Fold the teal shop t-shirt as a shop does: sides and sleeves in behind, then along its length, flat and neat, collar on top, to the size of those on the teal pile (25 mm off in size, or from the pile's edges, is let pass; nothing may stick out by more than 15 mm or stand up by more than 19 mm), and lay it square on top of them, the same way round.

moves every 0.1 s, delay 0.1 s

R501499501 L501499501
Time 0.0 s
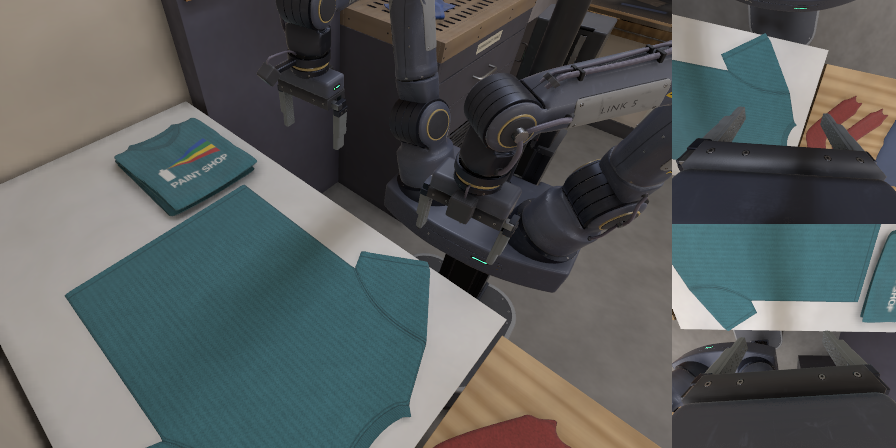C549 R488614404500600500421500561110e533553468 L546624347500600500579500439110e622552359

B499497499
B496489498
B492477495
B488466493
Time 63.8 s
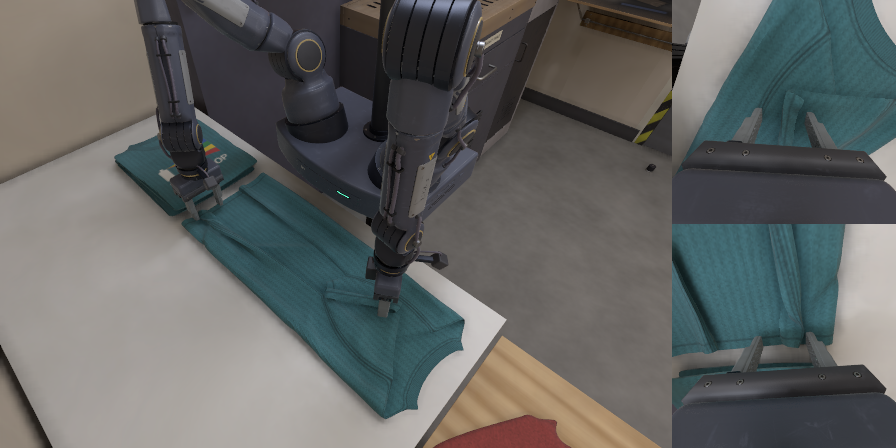C549 R416687424500600500431500428062e413558459 L525686357500600500480500402062e524549358

L501499503
hold
hold
L501500500
hold
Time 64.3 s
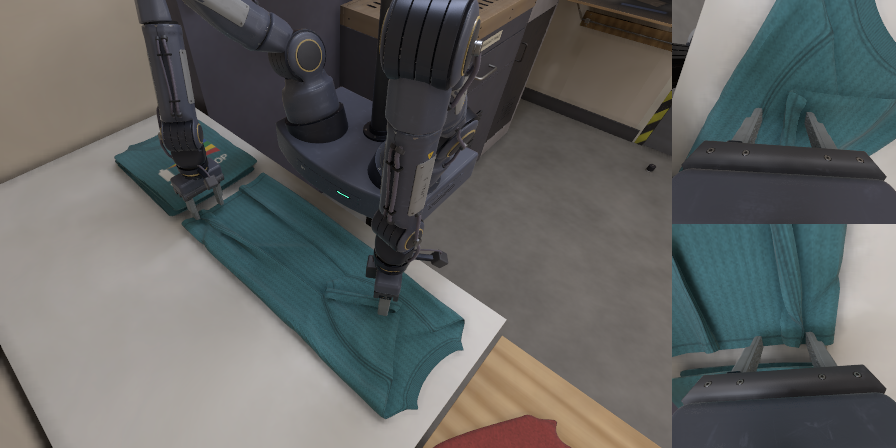C549 R417687424500600500431500428062e414558459 L525686358500600500480500402062e524549358

hold
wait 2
R502500499 L496501502
R503501498 L490502503
R503502496 L486502503500501501500
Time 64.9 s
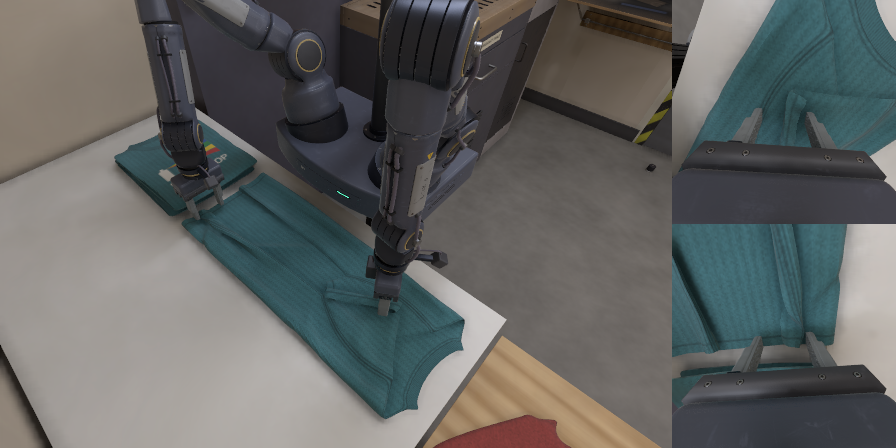C549 R417687424500600500431500428062e414558458 L524686358500600500480500402062e523549358

R504503496 L484503504
R504503495500499500500 L484503504
R504503495 L483503504
R504502496 L486503504
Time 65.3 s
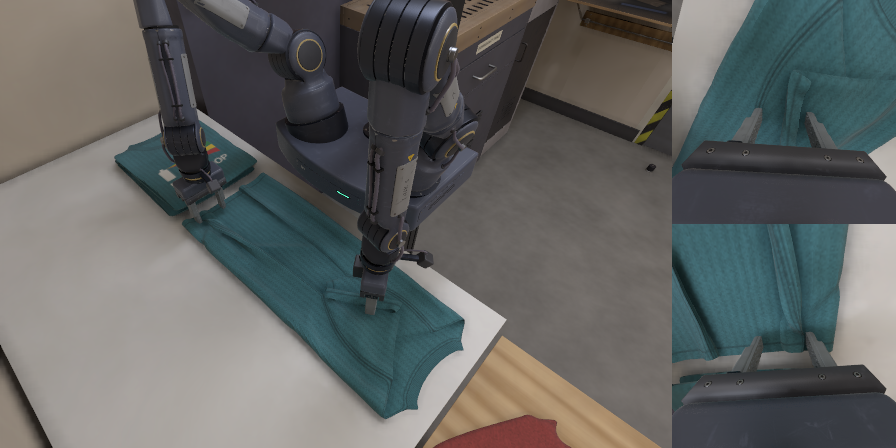C549 R418688422500600500431500428062e414559456 L518687359500600500479500402062e518550360

R504502498 L489502504500501500500
R505501501 L495501506
R506500505 L500500509
R507499507 L503500510
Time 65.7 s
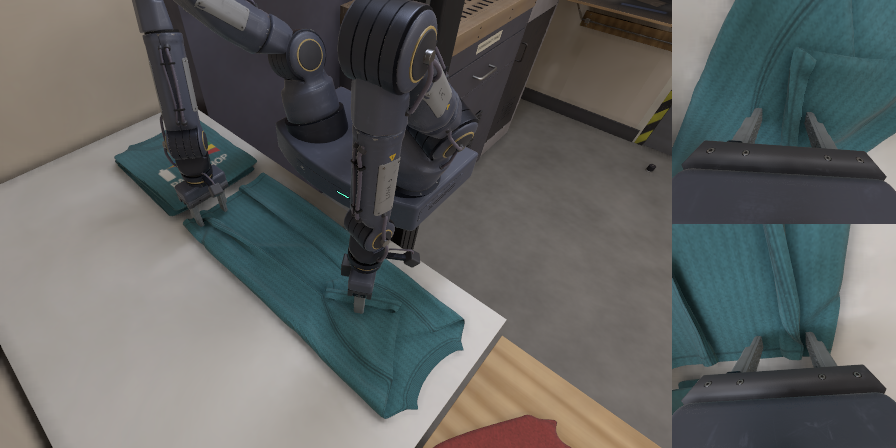C549 R420689421500600500431500427062e414559453 L513688361500600500478500402062e513551361

R507499508 L503499511
R507500508 L503499511
R506499507 L503500511
R507499507 L504500511
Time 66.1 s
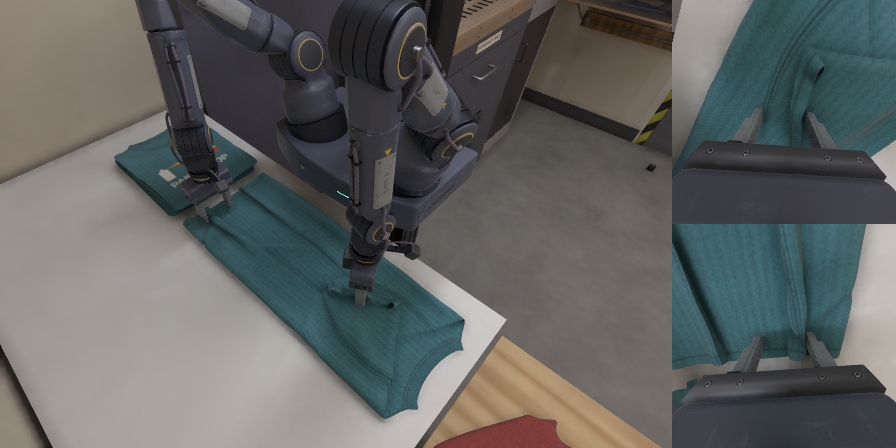C549 R422689424500600500431500427062e416558453 L514688365500600500478500402062e510551364

R507499508 L504499512
R508499508e502498500 L504499513
R508498508 L504498514500499500500
R507497508 L503497512
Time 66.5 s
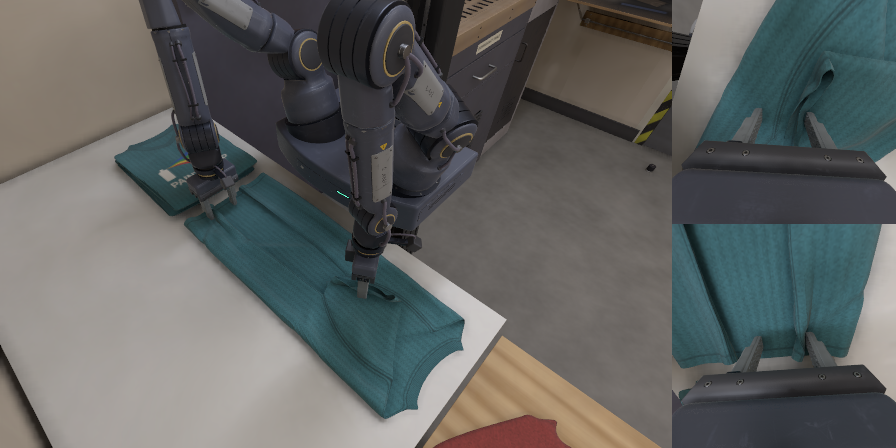C549 R425689427500600500431500427062e417556452 L515688370500600500478500402062e507552366

R506496506 L502497511500499500500
R505495504500501500500 L499495508500498500500
R503492502500502500500 L496492506500497500500
R503487501500504500500 L494488504500497500500
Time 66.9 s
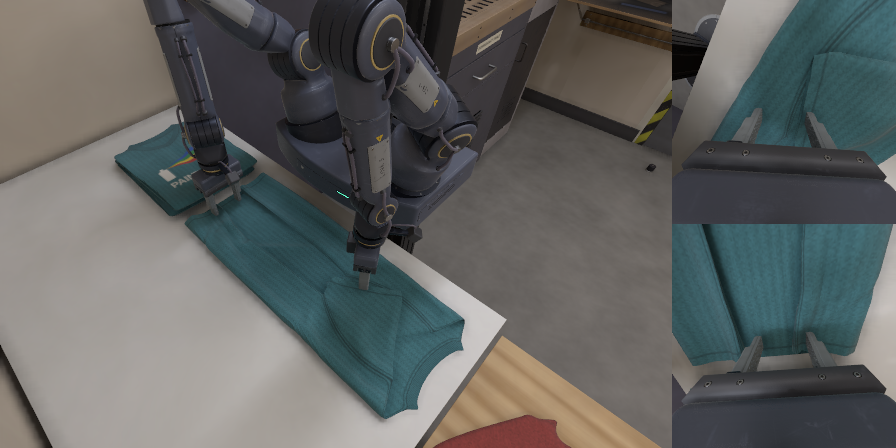C549 R427687429500600500431500428062e419554453 L516687374500600500480500402062e505551369

R503483500500506500496 L492484503500496500497
R503480500500507500500 L491482503500494501500
R503479499500508500494 L489481502500494501500
R503481498500510500500 L487482501500494500500
